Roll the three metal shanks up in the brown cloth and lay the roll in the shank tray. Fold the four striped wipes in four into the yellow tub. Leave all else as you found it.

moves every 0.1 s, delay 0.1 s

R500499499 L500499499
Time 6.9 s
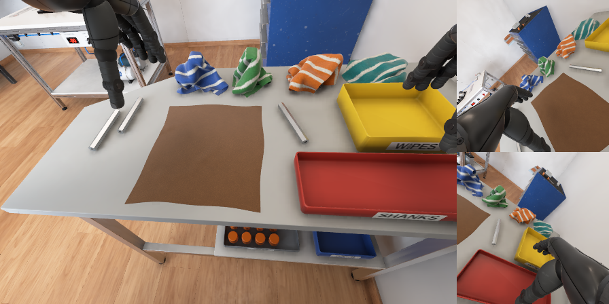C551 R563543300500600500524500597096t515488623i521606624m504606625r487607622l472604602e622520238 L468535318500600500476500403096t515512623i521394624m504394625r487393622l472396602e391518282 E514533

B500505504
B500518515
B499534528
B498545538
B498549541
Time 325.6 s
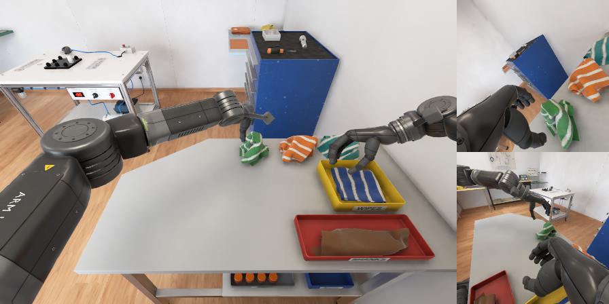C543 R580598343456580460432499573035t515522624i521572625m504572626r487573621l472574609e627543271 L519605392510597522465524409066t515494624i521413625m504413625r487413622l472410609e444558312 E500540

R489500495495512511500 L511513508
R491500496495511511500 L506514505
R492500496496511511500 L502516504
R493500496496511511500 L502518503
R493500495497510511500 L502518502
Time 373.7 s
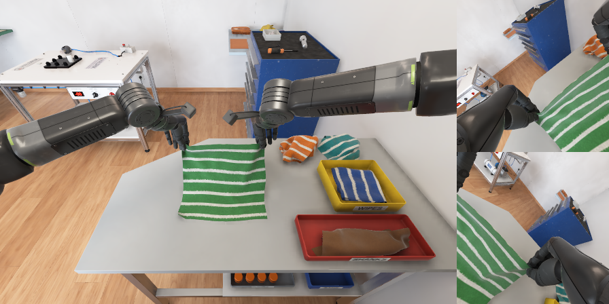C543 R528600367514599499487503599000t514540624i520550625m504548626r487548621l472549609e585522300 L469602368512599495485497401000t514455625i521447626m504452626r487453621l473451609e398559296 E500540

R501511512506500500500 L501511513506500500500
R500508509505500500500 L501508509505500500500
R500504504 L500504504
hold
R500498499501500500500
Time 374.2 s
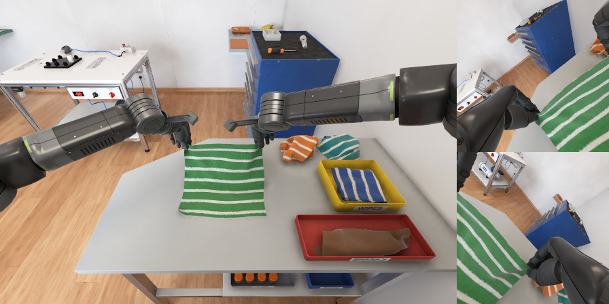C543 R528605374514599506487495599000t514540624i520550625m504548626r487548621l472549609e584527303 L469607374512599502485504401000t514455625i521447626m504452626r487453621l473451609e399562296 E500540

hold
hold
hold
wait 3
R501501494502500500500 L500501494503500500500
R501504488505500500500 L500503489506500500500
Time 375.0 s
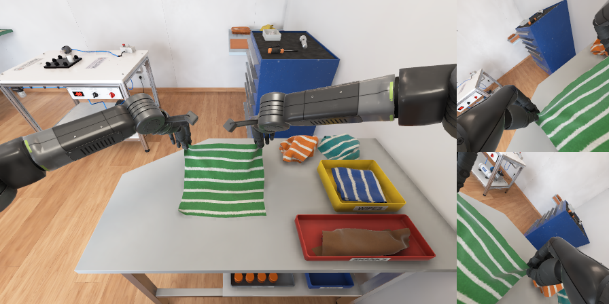C543 R528605374514599507487495599000t514540624i520550625m504548626r487548621l472549609e584527303 L469607374512599503486504401000t514455625i521447626m504452626r487453621l473451609e399562296 E500540

R501507481508500500500e512510499 L500506482508500500500
R501508477509500500500e516516499 L500508479509500500500
R501511475510500500500e514519500 L500511477510500500500
R500512475510500500500e510514500 L501512476510500500500
R500513475510500500500e505513501 L501512476510500500500e493508490
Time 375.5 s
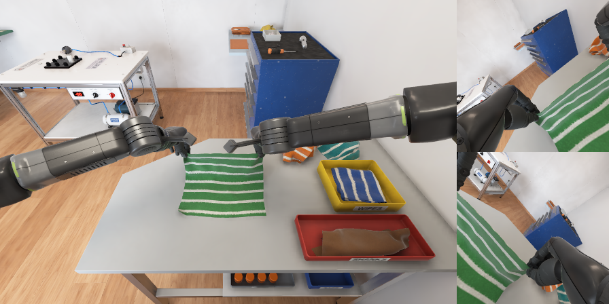C543 R528609366514597520487482597000t514540624i520549625m504548626r487548621l472549609e590531302 L468611367512598516486518403000t514455625i521447626m504452626r487453621l473451609e393566291 E500540

R500513475510500500500e503513502 L500512476510500500500e490512486
R501516473509500500500 L500514476509500500500
R501516474509500500500 L500515475509500500500
R500517474509500500500e501526504 L501516475509500500500
R500518474509500500500e503533503 L500516475509500500500
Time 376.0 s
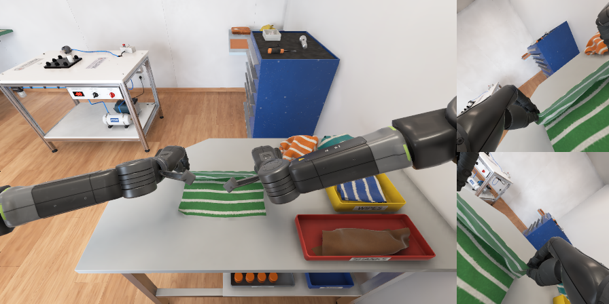C543 R528616353514592536487465593000t514540624i520549625m504548626r487547621l472549609e592539303 L468618355512594533486534407000t514455625i521447626m504452626r487453621l473451609e387574283 E500540

R500518474508500500500e500532503 L501516476508500500500
R501516476508500500500e500532501 L501515477508500500500
R500517477507500500500e501536499 L501516477507500500500
R500517477507500500500e502539497 L500515478507500500500
R501517478507500500500e501539495 L500515479507500500500
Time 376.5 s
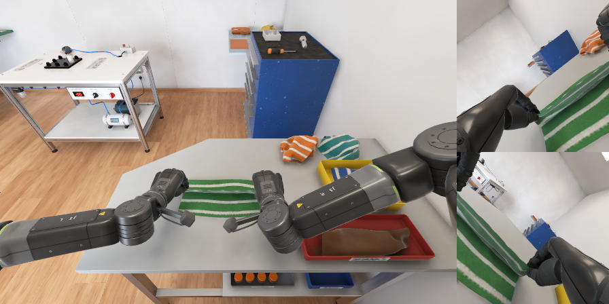C543 R528625342514586549487452587000t514540624i520549625m504548626r487547621l472549609e593556304 L468626344512588546486547413000t514455625i521447626m504452626r487453621l473451609e385582275 E500540

R501514481506500500500e503535493 L500513481506500500500
R501511485505500500500e502528493 L501510485505500500500
R501510488e501521494 L501508489
R501507492502500500500e501516495 L501506492502500501500
R500505494e502514495 L500505494
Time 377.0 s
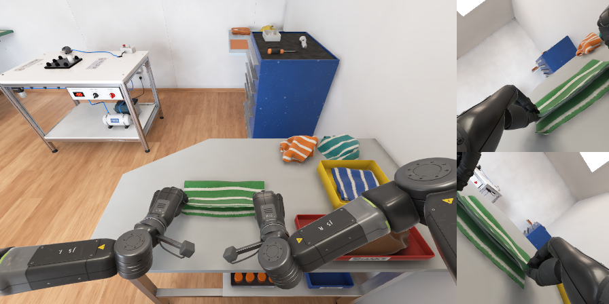C543 R528632334514581557486445582000t514540624i520549625m504547626r487547621l472549609e593572301 L468633336512583554486555418000t514455625i521447626m504452626r487453621l473451609e384588270 E500540

R500504495501500500500e502513495 L500503495501500500500
R501502496e503510495 L500502497
R501501498
L501500499
hold
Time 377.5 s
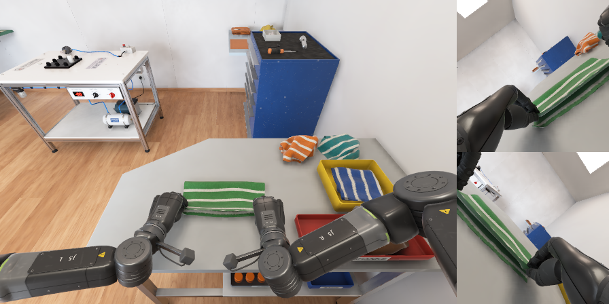C543 R528634332514580558486443581000t514540624i520549625m504547626r487547621l472549609e595577299 L468634334512583555486556418000t514455625i521447626m504452626r487453621l473451609e384590269 E500540

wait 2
R500499500t504522491 L500498500t503477490
R500498501t503514495i500495498m500500498r500505501l499505500 L500497501t503487495i499510496m500500498r500495501l499495501
R501497501t502499498i501509501m500512500r500511501l499513501 Lt502505499i500496499m500492499r499486501l499487501
R501497501t501489500i501515500m500516500r500514500l500515500 L501498501t501516499i500487500m500486500r499483500l499484501
R501498501t501486500i500513499m500516500r501509499l502509500 L501498501t501518500i500487499r500487500l500490499
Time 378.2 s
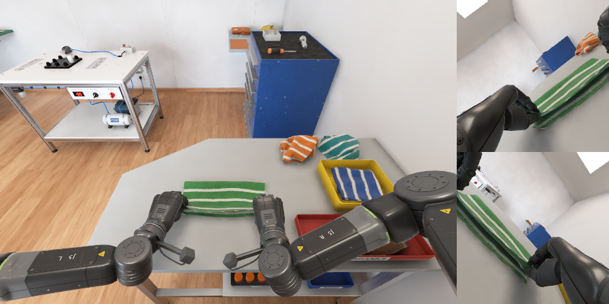C543 R528634332514580558486443581000t514540623i521554626m504554625r487555622l471557610e595577299 L468634335512583555486556418000t515457624i521444626m504448625r487444622l472442610e384589269 E500540

R500498501t500489501i500510499m500509500r500509499l501506499 L501497501t500515500m501488500r501493500l500492499
Rt500496500i500504500m500503500l501505500 L500498501t500505500i500497499m500494500l501496499
Ri500501500l500504500
Li500501500
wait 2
R501497497t500494500i500506500m500506500r500506500l500507500 L500496496t500506500i500494500m500494500r500493500l500493500
